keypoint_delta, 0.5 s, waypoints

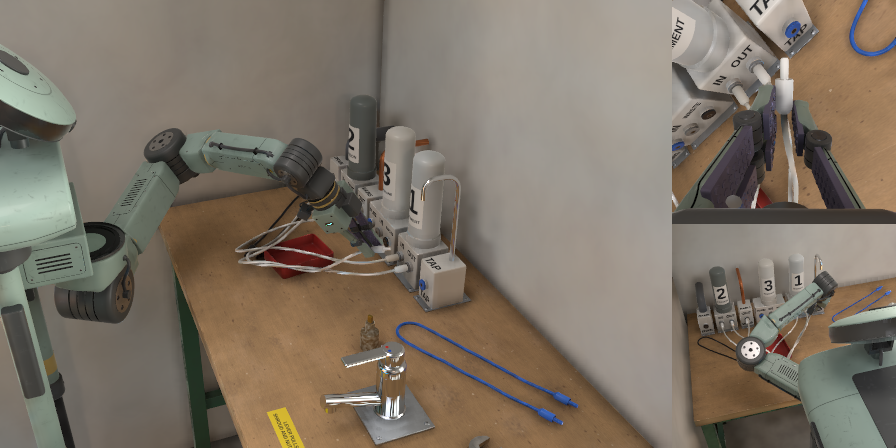R 68 812 1287, 54 82 17, -27 36 -89, 13. Base. Camera 949, 0 51 86, 100 -1 0

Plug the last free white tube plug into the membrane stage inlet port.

R503525625420543478445522497 B500500500
